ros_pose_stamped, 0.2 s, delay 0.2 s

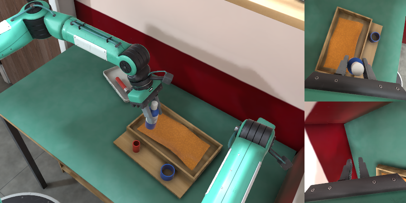R 835 -398 158, 61 13 -78, -76 -19 -62, 18. L 633 -136 153, 12 -40 -91, -94 -34 2, 36. Base. Camera 258 -565 883, 42 50 -76, 80 -60 5
right_pose: {position: {x: 0.8353, y: -0.3979, z: 0.1576}, orientation: {x: -0.742, y: 0.583, z: -0.213, w: 0.253}}
right_gripper: {position: 0.0184}
left_pose: {position: {x: 0.6329, y: -0.1363, z: 0.1527}, orientation: {x: 0.801, y: -0.560, z: 0.167, w: 0.132}}
left_gripper: {position: 0.0364}
base: {forward: 0.0000, left: 0.0000, turn_left: 0.000}

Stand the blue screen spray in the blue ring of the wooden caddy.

right_pose: {position: {x: 0.8351, y: -0.3980, z: 0.1576}, orientation: {x: -0.742, y: 0.583, z: -0.214, w: 0.253}}
left_pose: {position: {x: 0.6049, y: -0.2316, z: 0.1436}, orientation: {x: 0.717, y: -0.655, z: 0.169, w: 0.169}}
left_gripper: {position: 0.0316}
base: {forward: 0.0001, left: 0.0000, turn_left: 0.000}
